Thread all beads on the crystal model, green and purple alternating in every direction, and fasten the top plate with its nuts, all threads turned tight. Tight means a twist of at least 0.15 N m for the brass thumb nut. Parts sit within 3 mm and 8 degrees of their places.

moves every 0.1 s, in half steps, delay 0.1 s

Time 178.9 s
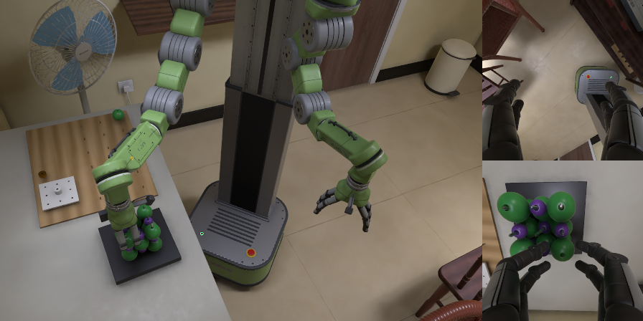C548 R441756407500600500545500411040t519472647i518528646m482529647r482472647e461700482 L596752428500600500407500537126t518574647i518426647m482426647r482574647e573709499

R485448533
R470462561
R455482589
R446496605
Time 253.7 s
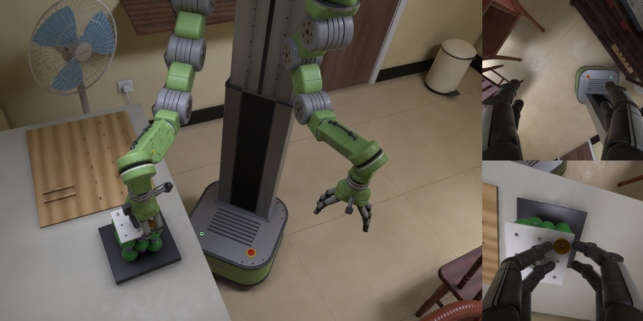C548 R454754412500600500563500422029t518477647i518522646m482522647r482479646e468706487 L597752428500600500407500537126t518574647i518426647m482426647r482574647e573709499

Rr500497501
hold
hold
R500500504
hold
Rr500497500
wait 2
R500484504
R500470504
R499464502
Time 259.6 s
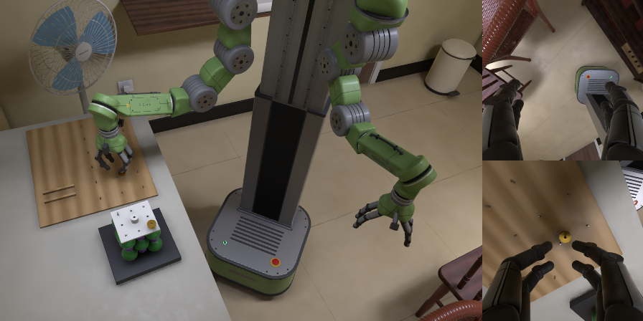C548 R417773486500600500598500482029t518477647i518522646m482523647r482477646e485720521 L624752417500600500407500537126t518574647i518426647m482426647r482574647e601709488

Re499480497
Re499480497
Re498484499
R502506501500502500500
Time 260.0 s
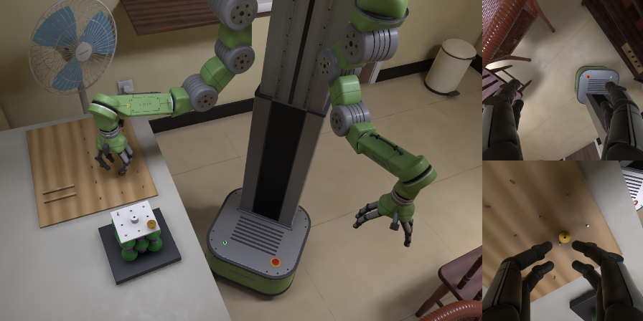C548 R417773486500600500598500482029t518477647i518522646m482523647r482477646e485720521 L624752417500600500407500537126t518574647i518426647m482426647r482574647e601709488

R505520498500504500500
R507536499500506500500
R504546500500508500500
R503546499
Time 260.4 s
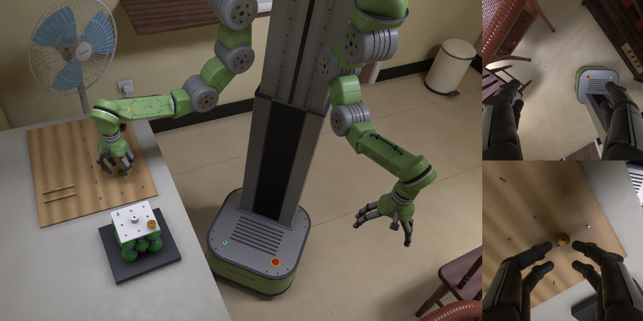C548 R418779485500600500598500479029t518477647i518522646m482523647r482477646e486720521 L624752417500600500407500537126t518574647i518426647m482426647r482574647e601709488

R503536499
R502524501t500506500i500495500m500494500r500505500
R501512503t500511500i500490500m500489500r500511500
R501506503t500504499i500494499m500494499r500506499
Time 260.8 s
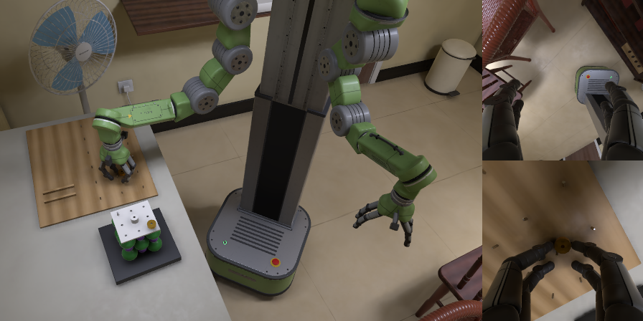C548 R418787485501600500597499477024t518481647i518521647m482520647r482480647e486722521 L624752417500600500407500537126t518574647i518426647m482426647r482574647e601709488

Rt500507496i500487495m500489495r500511496
Rt500513493i500478490m500484491r500516492
Rt500515493i500478490m500484492r500516492
Rt500517493i500477490m500488495r500512494
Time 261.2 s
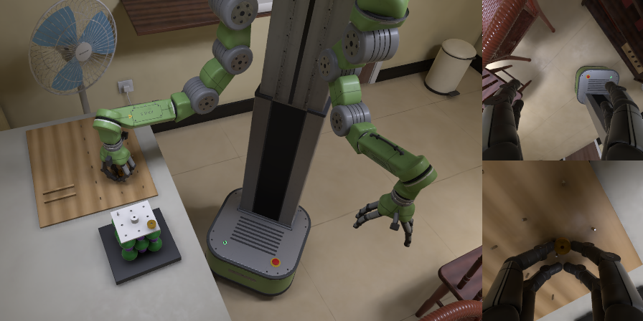C548 R418787485500600500597500477020t518482646i518518646m482506641r482494642e486722521 L625752417500600500407500537126t518574647i518426647m482426647r482574647e601709488

Rt500516494m500491497r500509496
hold
R502492501m500491496
R502478501
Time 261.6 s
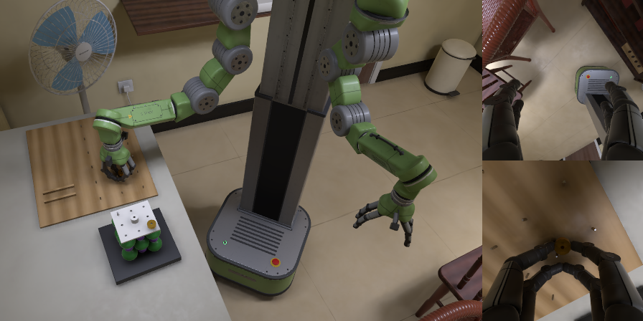C548 R418787485500600500597500477020t518482646i518518646m482505642r482494642e486722521 L625752417500600500407500537126t518574647i518426647m482426647r482574647e601709488

R500456500
R501432498
R504416484500494500500
R509410457500486500500
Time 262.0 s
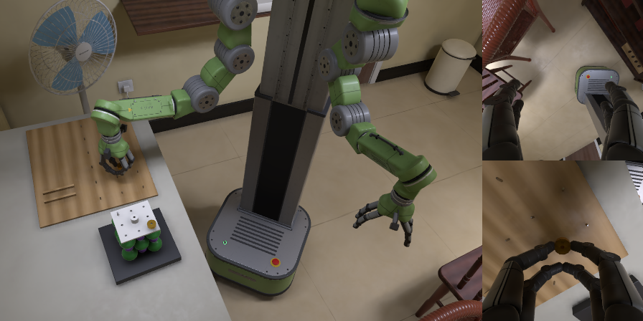C548 R418776484500600500597500478020t518483646i518518646m482505642r482494642e486721521 L624752417500600500407500537126t518574647i518426647m482426647r482574647e601709488

R515416433501482498500
R520428415501480498500
R520438407501478498500
R520440402498478499500
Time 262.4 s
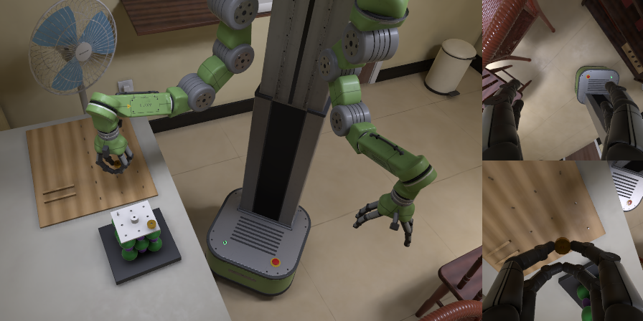C548 R422759469500600500600500491020t518483646i518518646m482505642r482494642e482715515 L624752417500600500407500537126t518574647i518426647m482426647r482574647e601709488

R523446401498478499500
R523454401500478500500
R523466397500478500500
R525482393498478499500
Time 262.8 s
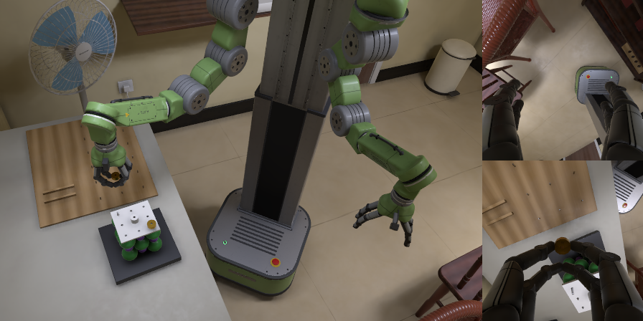C548 R426749447500600501600500508020t518483646i518518646m482505642r482494642e478707503 L624752417500600500407500537126t518574647i518426647m482426647r482574647e601709488

R525494398498480499500
R522500407497484501500
R517502425497488501500
R512502448
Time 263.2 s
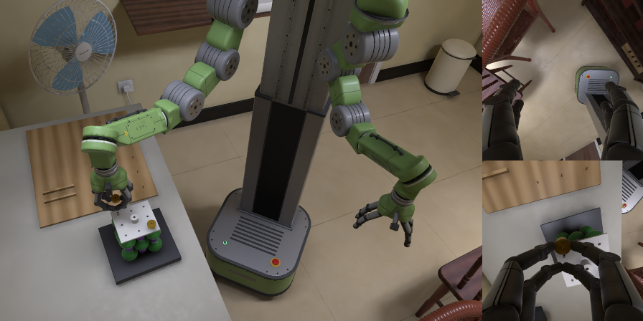C548 R431748425500600501598499522020t518483646i518518646m482505642r482494642e475701488 L624752417500600500407500537126t518574647i518426647m482426647r482574647e601709488

R509500471
R504500493497500501500
hold
hold
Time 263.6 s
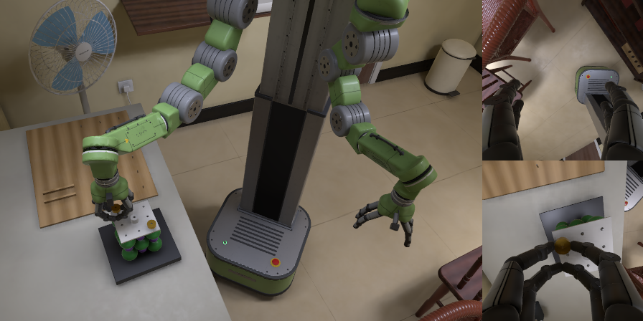C548 R433748419500600501597500524020t518483646i518518646m482505642r482494642e474698483 L625752417500600500407500537126t518574647i518426647m482426647r482574647e601709488

R499498502
R502502501
R504506502
R503510504
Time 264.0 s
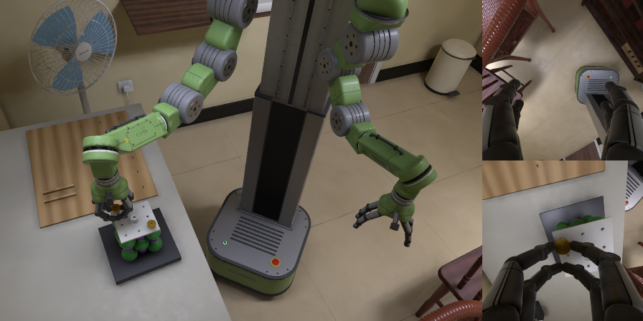C548 R433749419500600500597500523020t518483646i518518646m482505642r482494642e474699483 L625752417500600500407500537126t518574647i518426647m482426647r482574647e601709488

R503512504
R501512503
R501512503
R501512503
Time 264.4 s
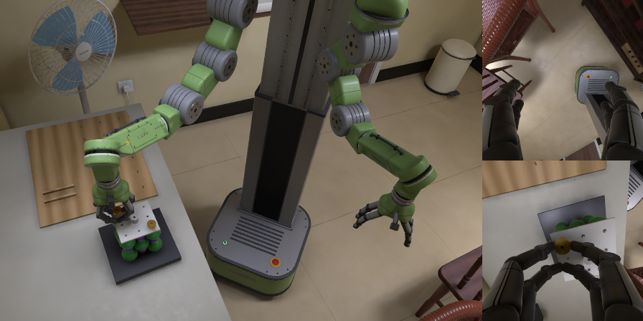C548 R433752419500600500597500523020t518483646i518518646m482505642r482494642e475700484 L625752417500600500407500537126t518574647i518426647m482426647r482574647e601709488

R501510503
hold
R501500503
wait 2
R495500502498528499500t500514495i500479492m500494497r500507497
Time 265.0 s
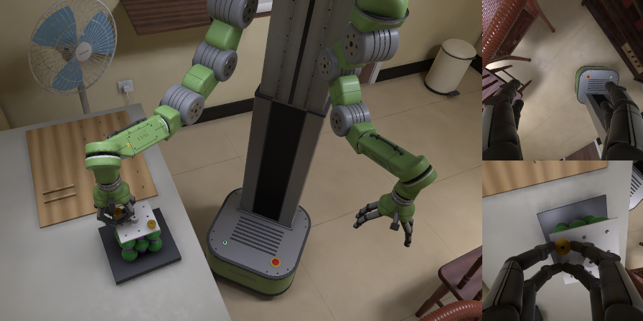C548 R433753419500600500597500523020t518483646i518518646m482505642r482494642e475701484 L625752417500600500407500537126t518574647i518426647m482426647r482574647e601709488

R490500502498562499500t500512496i500481493m500496498r500505498
R486500504500586500500t500511496i500482494m500497499r500504499
R483502507500600500500t500511496i500483494m500498499r500503499
R484502509500608500500i500484495
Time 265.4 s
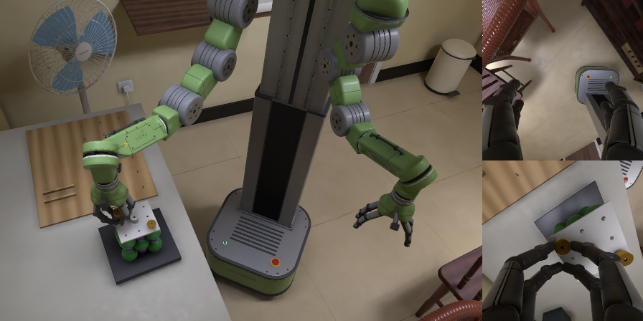C548 R432753419500600500599500484020t518482646i518518646m482506642r482493642e474701483 L625752417500600500407500537126t518574647i518426647m482426647r482574647e601709488

R486500513500610500500t500510497m500498500r500503499
R488500514500610500500i500485495m500498500r500502499
R492502516500608500500t500509497
R494502520500608500500m500499499
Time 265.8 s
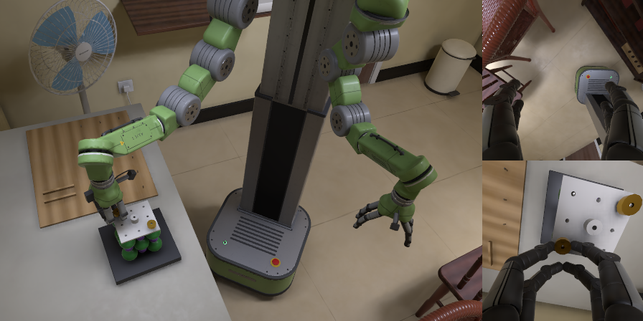C548 R429753421500600500556500417021t518482647i518519646m482506643r482493643e472702484 L625752417500600500407500537126t518574647i518426647m482426647r482574647e601709488

R497502519500610500500r500502499
R501502519500610500500
R504502518500608500500
R507502517500608500500
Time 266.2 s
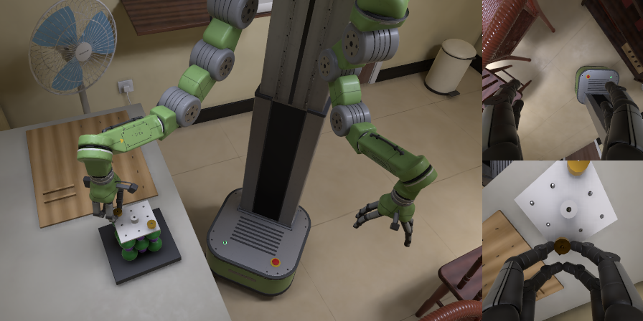C548 R428753425500600499478500402021t518482647i518518646m482507642r482493643e473705486 L625752417500600500407500537126t518574647i518426647m482426647r482574647e601709488

R509502516500606500500
R510502512500588500500
R509502509501566498500t500508498i500490497r500501500
R506502506501538498500t500503499i500497499m500499500
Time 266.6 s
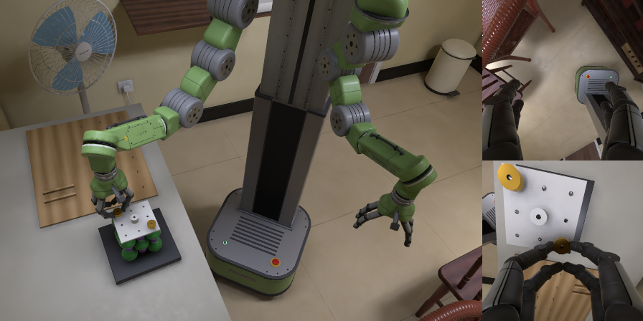C548 R430753428500600499417499444020t518481647i518518646m482507642r482493643e474709489 L625752417500600500407500537126t518574647i518426647m482426647r482574647e601709488

R503502504502516501500t500499500i500501500m500501500r500499500
Rt500499500i500501500m500502500r500499500
R501502503500500500500t500499500i500502500m500502500r500498500
Rt500498500i500502500m500503500r500497500
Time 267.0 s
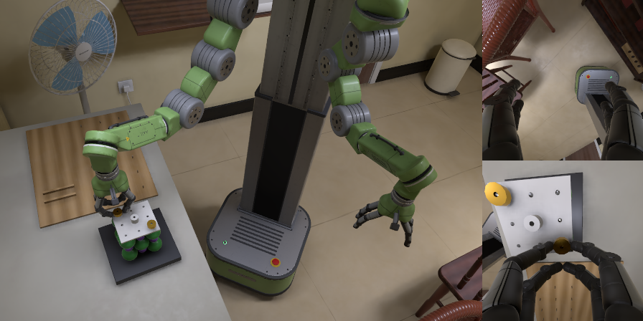C548 R430754428500600500408500460024t518480647i518519646m482508643r482492643e475709489 L625752417500600500407500537126t518574647i518426647m482426647r482574647e601709488

Rt500497499i500504500m500504500r500496500
Ri500502500
Rt500499500m500507502r500493502
R502496501t500501500m500508503r500492502
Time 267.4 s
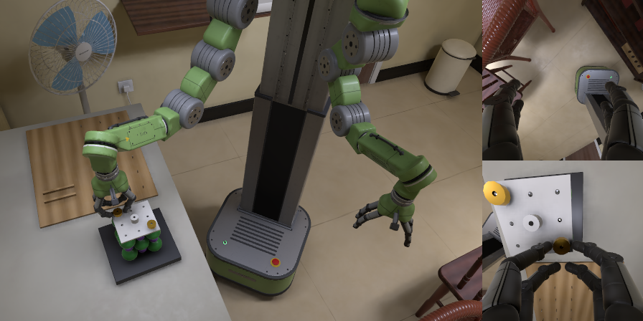C548 R430754428500600500408500460030t518477646i518522646m482511643r482489643e475709489 L624752417500600500407500537126t518574647i518426647m482426647r482574647e601709488

Rm500508503r500492502
Rm500506502r500494502
hold
hold
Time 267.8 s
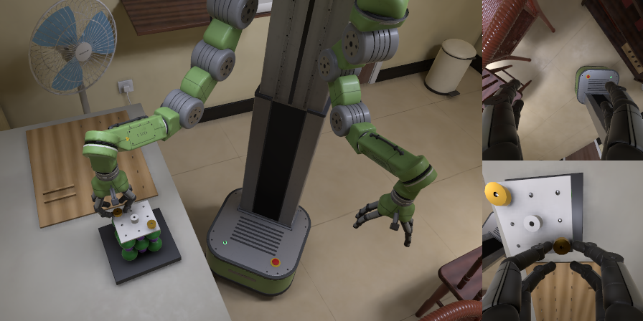C548 R430754428500600500409500460029t518477646i518522646m482520646r482480645e475709489 L625752417500600500407500537126t518574647i518426647m482426647r482574647e601709488

R498498499500470500500
R493498496500438500500r500499500
R490498493500414500500
R491498491500400500500
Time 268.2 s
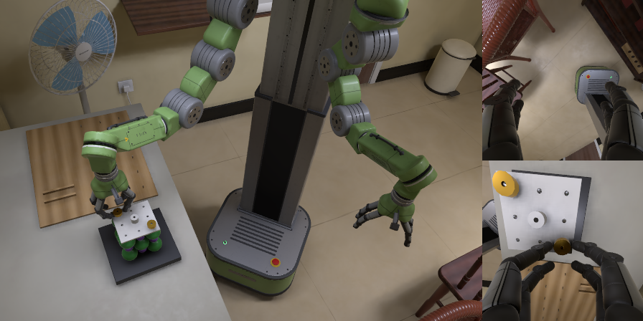C548 R430754427500600500420500440029t518478646i518522646m482522646r482478646e474708488 L625752417500600500407500537126t518574647i518426647m482426647r482574647e601709488

R493496487497392501500
R497496485497390501500m500501500
R499498486500392500500
R503498486500392500500
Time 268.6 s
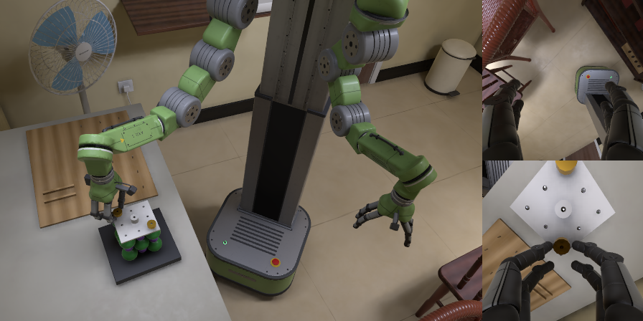C548 R428753424500600500486500401029t518478646i518522646m482522646r482478646e473705486 L624752417500600500407500537126t518574647i518426647m482426647r482574647e601709488

R507498488499390502500
R508498489499390502500
R512496490500392500500
R514498491500394500500
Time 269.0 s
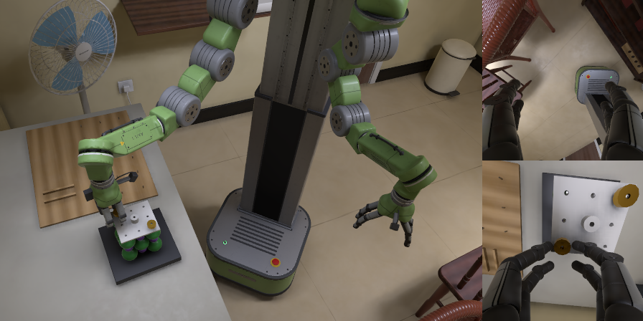C548 R429753421500600500563500422029t518478646i518522646m482522646r482478646e473702484 L624752417500600500407500537126t518574647i518426647m482426647r482574647e601709488

R512498495498412499500
R510498498498434499500t500502500i500498500m500498500r500502500
R506498501500462500500t500504500i500495500m500496500r500504500
R504498502500484500500t500504500r500504500
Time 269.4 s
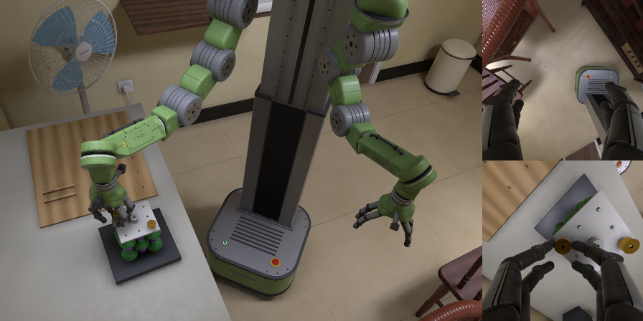C548 R431753419501600500597499477028t518478646i518522646m482522646r482478646e474701483 L625752417500600500407500537126t518574647i518426647m482426647r482574647e601709488

Rt500504500i500495500m500496500r500504500
R501498503t500499500i500501500m500496500r500504500
Rt500499500i500501500m500496500r500504500
Rt500502500i500497499m500499500r500501500
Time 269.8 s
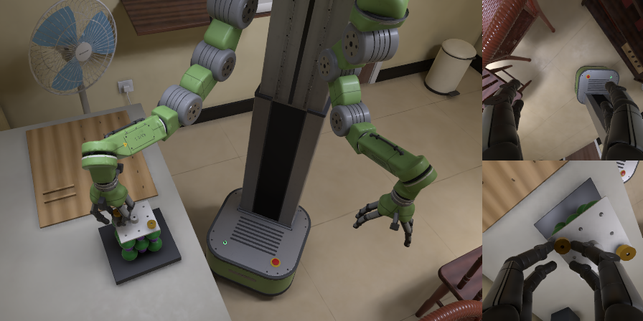C548 R432753419501600500599499484022t518481647i518519647m482517646r482483646e474701483 L625752417500600500407500537126t518574647i518426647m482426647r482574647e601709488

Rt500506498i500491497m500496498r500505498
Rt500510497i500486495m500491496r500509496
R498498504500516500500t500510497i500485495m500490496r500511496
R493498505500548500500t500510497
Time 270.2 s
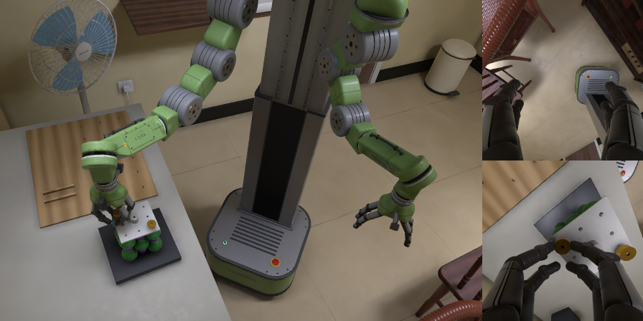C548 R432753419501600500598499483020t518482646i518518646m482510644r482490644e474701483 L625752417500600500407500537126t518574647i518426647m482426647r482574647e601709488

R489498508500578500500
R488498510500602500500r500502499
R488498514500614500500i500485495
R491498518500618500500
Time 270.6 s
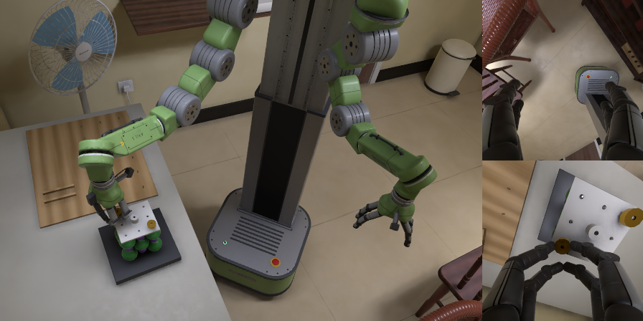C548 R429753421501600500569499428019t518483647i518518646m482507643r482494643e473702484 L625752417500600500407500537126t518574647i518426647m482426647r482574647e601709488

R495498518500618500500
R499498520500618500500
R503498520501618498500
R506498519501618498500
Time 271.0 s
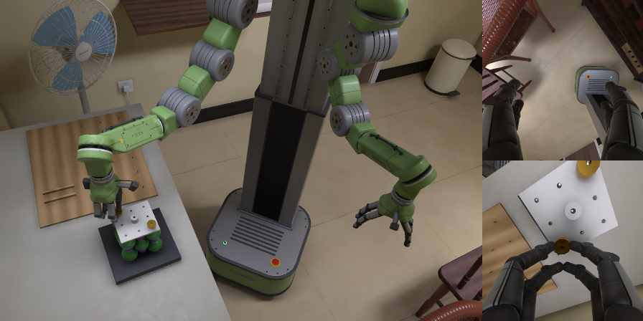C548 R428753424500600499488499401019t518482647i518518647m482507643r482494643e473705486 L624752417500600500407500537126t518574647i518426647m482426647r482574647e601709488

R509498516500618500500
R513498514502618501500
R515498510500606500500
R512498507500586500500
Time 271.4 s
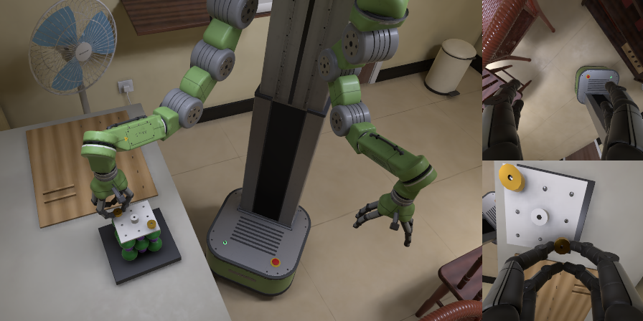C548 R430753428500600500416500446019t518482647i518517646m482507643r482494643e474708488 L625752417500600500407500537126t518574647i518426647m482426647r482574647e601709488

R509498505501556498500t500505498i500493498m500499500r500501500
R505498503501528498500t501500500i500499500m500499500r500501500
Rt500499500i500501500m500501500r500499500
Rt500499500i500502500m500502500r500498500
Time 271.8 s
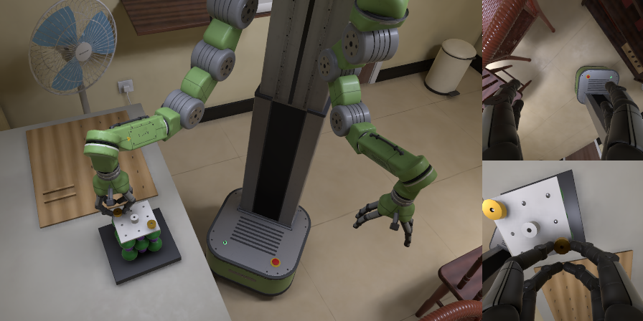C548 R431753428501600500402501479021t518481647i518518647m482508643r482493643e475710489 L624752417500600500407500537126t518574647i518426647m482426647r482574647e601709488

Rt500498500i500502500m500503500r500497500
Rt500497500i500503500m500503500r500497500
Rt500496500i500503500m500508502r500491502
Rt500499500m500509503r500489503
